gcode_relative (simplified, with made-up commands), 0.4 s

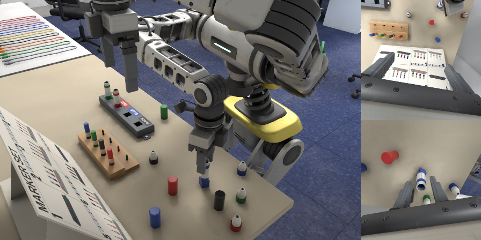R 275 178 81, 0 0 -100, -84 -55 0, 40. L 450 120 351, 0 0 -100, 0 100 0, 110. Base. Camera 609 628 601, -41 -71 -57, -87 50 1

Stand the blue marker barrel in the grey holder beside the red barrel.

T1 G91 G1 X0.2 Y0.0 Z-10.2
